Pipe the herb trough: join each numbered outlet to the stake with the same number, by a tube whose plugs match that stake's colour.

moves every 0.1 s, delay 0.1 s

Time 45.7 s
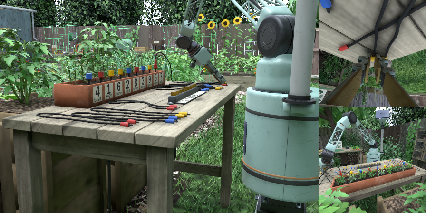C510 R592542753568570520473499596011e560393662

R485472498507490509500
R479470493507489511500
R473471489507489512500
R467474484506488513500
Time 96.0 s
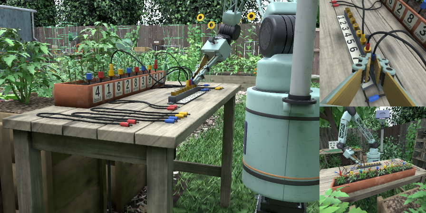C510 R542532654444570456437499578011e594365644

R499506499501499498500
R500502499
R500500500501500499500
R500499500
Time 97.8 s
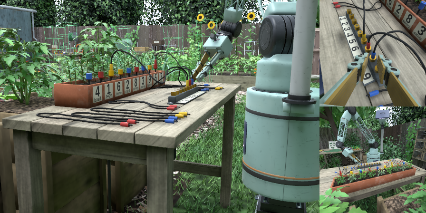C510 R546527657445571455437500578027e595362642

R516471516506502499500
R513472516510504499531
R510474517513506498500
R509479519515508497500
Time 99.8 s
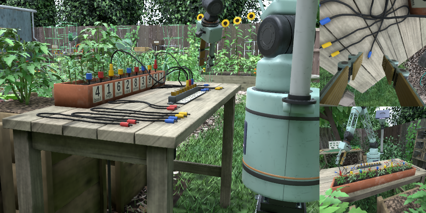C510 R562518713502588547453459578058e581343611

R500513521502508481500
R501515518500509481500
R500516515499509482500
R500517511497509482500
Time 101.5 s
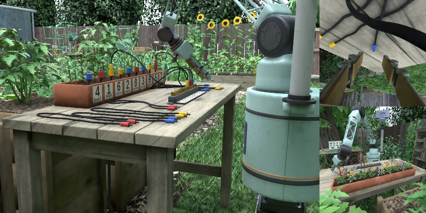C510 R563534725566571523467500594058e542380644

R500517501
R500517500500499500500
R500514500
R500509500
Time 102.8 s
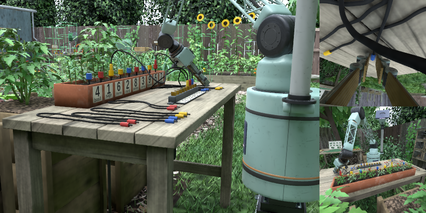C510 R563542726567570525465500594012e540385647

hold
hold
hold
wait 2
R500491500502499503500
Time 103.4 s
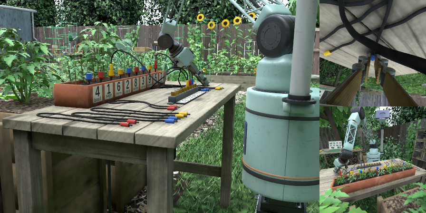C510 R563542726567571524465500594011e540385647

R500482500505498507500
R499474497507496510500
R497471496507495512500
R494467492507495514500
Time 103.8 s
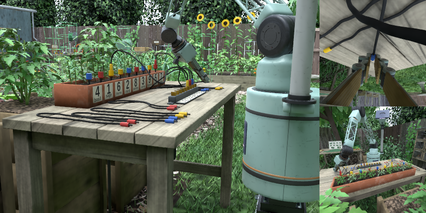C510 R563536725560574532462491592011e545376641

R491466489507494516500
R486467482506494517500
R481470476505494518500
R476474471503493518500
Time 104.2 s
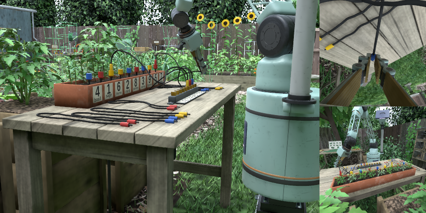C510 R559522720539580545459471586011e557356623

R473476468501493518500
R470479465500493518500
R467481462498493519500
R465483461496493519500
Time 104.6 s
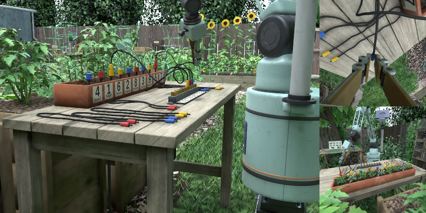C510 R545509704509585552460455580011e570339599

R465485461495493519500
R463488462493493519500
R463489463492494519500
R466493467492494517500
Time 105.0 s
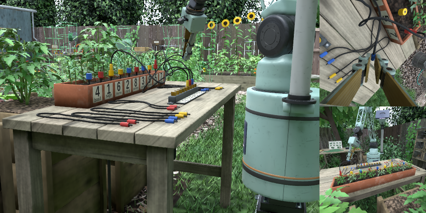C510 R531502689485586548465450579011e576333588

R469494473492494514500
R470495475492495513500
R466495471490494514500
R457490472489492515500
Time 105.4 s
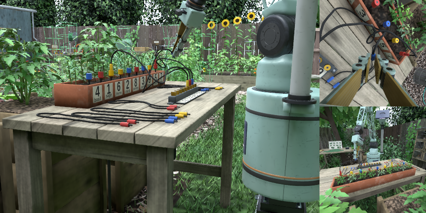C510 R518499676465586538470452582011e579331582

R454491471487490514500
R452493472486490513500
R452495475485490512500
R452497479485489511500
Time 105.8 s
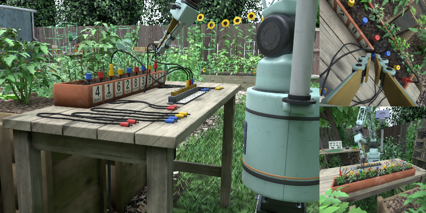C510 R496494661445582516468462587011e576332585

R454500483484488509500
R457503485484489507500
R461508489484490506500
R466513492485490504500
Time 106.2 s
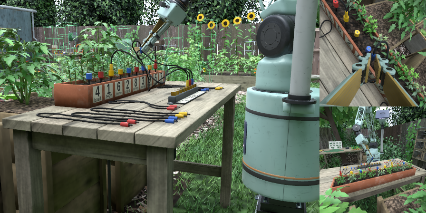C510 R478495652438578488457479588011e566340599

R474519496486491502500
R481522498488492501500
R488522501490495501500
R494519501493496500500
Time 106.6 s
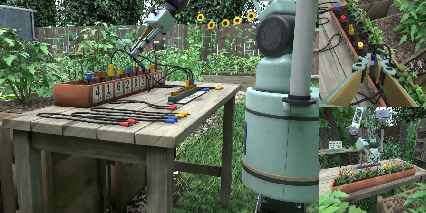C510 R468501650440573467447494584011e557349612

R499511501497498500500
hold
R500500501
hold
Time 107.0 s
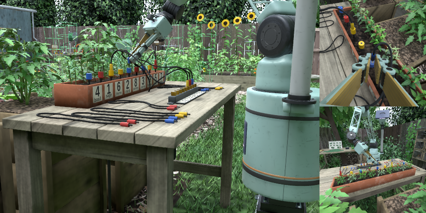C510 R467506650442571460444500583011e554355620

R500500500500500500500
R500500500
R500502500
R499506500
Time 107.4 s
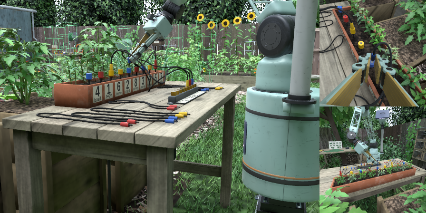C510 R467506650442571461444500583011e554355620

R499508500
R500507500
R500506500
R500505500
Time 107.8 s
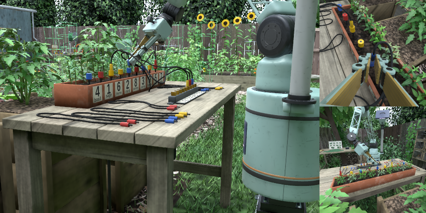C510 R467509650442571460444500583011e553356622

R500504500
hold
hold
R499507500
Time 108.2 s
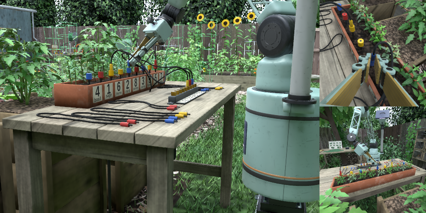C510 R467510650441570460444500583011e553357622

R499511499501500499500
R499514499501500498500
R499517499
R498517499
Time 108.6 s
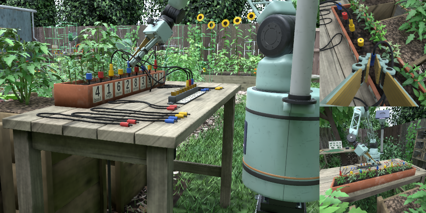C510 R467511650441570460444499583011e552358623

hold
R499511499502500496500
hold
hold
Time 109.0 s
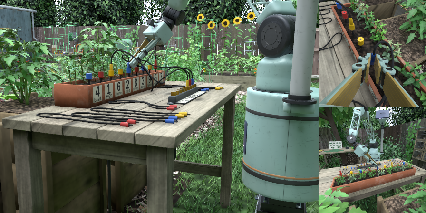C510 R467512650441570460444500583011e552358624

R499507499501500498500
R500502500500500499500
R500501500
R500499500
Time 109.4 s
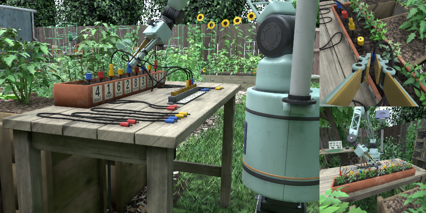C510 R467512650441570460444500583011e552358623

R500499500500500500500
hold
hold
R501499500500500500516
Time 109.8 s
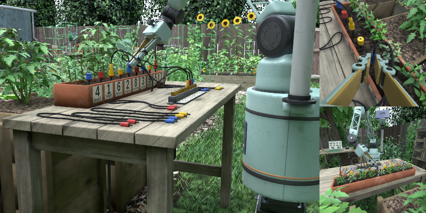C510 R467512650442571460444500583011e552358623

hold
hold
hold
hold
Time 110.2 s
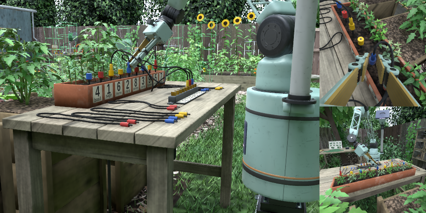C510 R467512650442571460444500583027e552358623

hold
R500500501
R504496503
R509490506
R515481510
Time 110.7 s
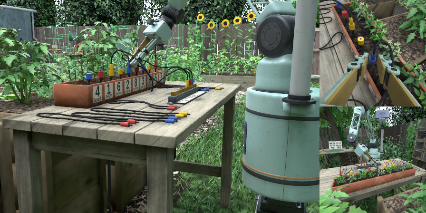C510 R467512651442571460444500583027e552357623

R519475513500501500500
R521473512502503500500
R520474509505506500531
R520477506507509500500
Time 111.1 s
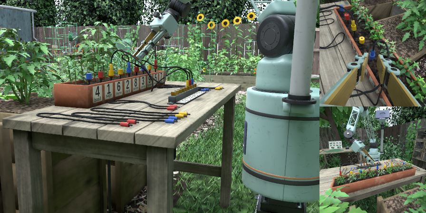C510 R476500656440571464447498585027e563349616

R522481505509512500500
R523487505510513499500
R524492504511514498500
R526498504511515496500
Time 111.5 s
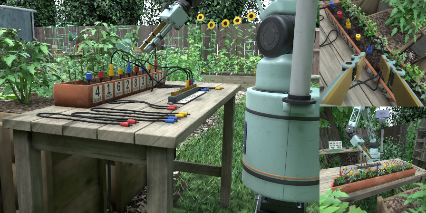C510 R485493658435574482461487591052e571341604

R529501502511515494500
R530504503511515492500
R530506503510515491500
R531508503509515490500
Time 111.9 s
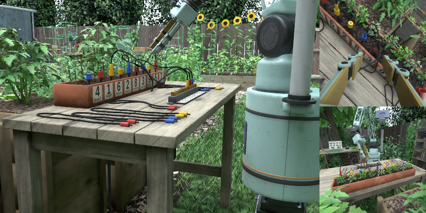C510 R499494660440579512483472595058e580331585

R532509503508514488500
R533509504508513486500
R534508505507513485500
R535509504506512484500
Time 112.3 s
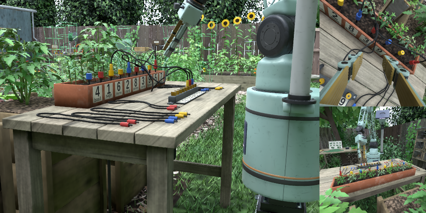C510 R513497662457584533497463593058e581328575

R534509506506511483500
R531510506505511483500
R529509505503510484500
R527510505501511484500
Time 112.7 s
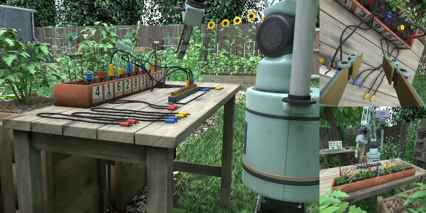C510 R526499664479588543502456590058e580328572

R526511505500512483500
R523513506498512483500
R521514506496513484500
R518515506495513485500
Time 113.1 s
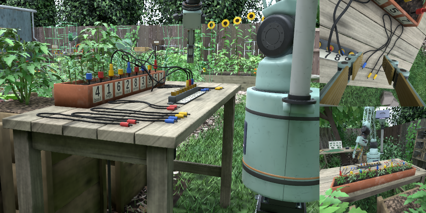C510 R539504667510590543508456590058e570331579

R515515505493512485500
R512516505492512486500
R510517505491512487500
R509517504489511487500
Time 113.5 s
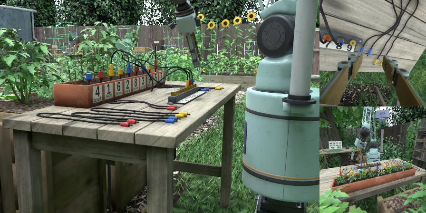C510 R546511669534589529517464592058e558340593

R508518504488511488500
R506518503488511490500
R506518503487510490500
R505517502487510491500
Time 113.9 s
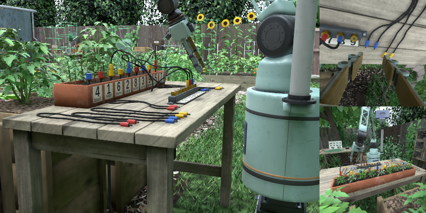C510 R549517670550586508526476594058e549349607

R504518502487510491500
R505516501487510492500
R504516501487509493500
R504512500489507494500
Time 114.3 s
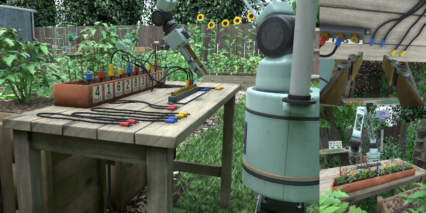C510 R551524670560578483538491592058e542364625

R503510501492506495500
R502506501495504497500
hold
hold
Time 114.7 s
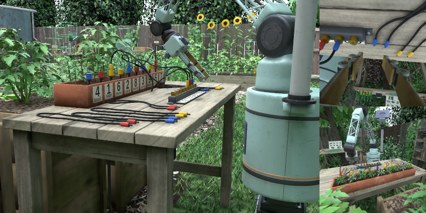C510 R553529671563571467546500589058e539376637

hold
R500501500500500500461
hold
hold
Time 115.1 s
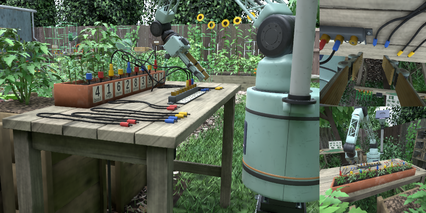C510 R553529671563571467546500589057e539376637

hold
hold
hold
hold
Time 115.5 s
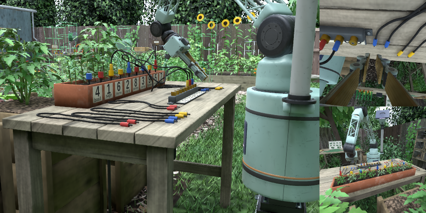C510 R553529671563571467546500589019e539376637

R500508500
R500520501
R500527501
R500526500
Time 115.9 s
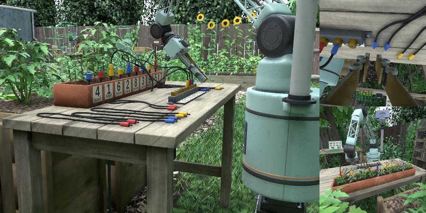C510 R553534671563570467547500589019e537381641

R499521500
R499514500501500501500
R500506500
R500502500
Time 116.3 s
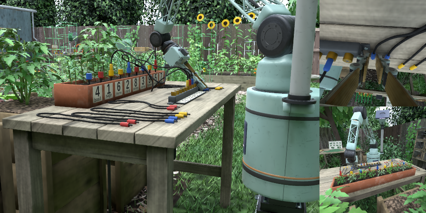C510 R553542671563570466547500588019e535385643

hold
R500501500501500500481
hold
hold
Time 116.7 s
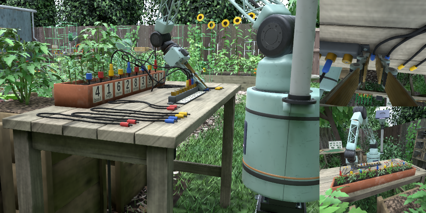C510 R553542671563571467547500588019e535385643

hold
R500500500
hold
hold
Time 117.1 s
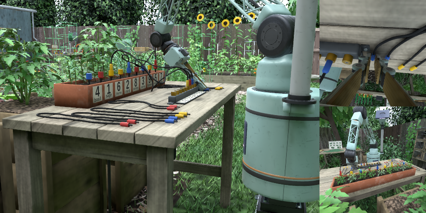C510 R553543671563571467547500588011e535385643

hold
R499495500503497502500
R497490500506493504500
R497484500509489506500
R496482501511488507500
